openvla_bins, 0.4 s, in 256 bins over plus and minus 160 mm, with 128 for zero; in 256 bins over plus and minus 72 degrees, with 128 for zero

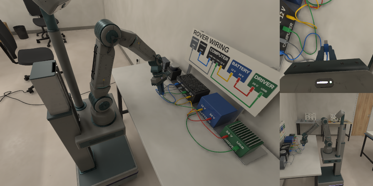R 149 -6 978, 25 87 42, -67 47 -57, 15. Base. Camera 1540, 4 -74 -67

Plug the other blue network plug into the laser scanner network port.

125 75 185 130 98 101 0 128 128 128
